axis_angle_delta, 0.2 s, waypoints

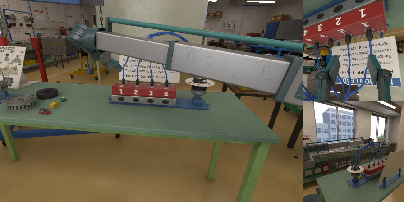R 857 -512 224, -33 -70 -64, 90 -43 0, 50. Base. Camera 612 287 389, 7 -92 -38, -100 -9 3

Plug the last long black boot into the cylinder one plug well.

done
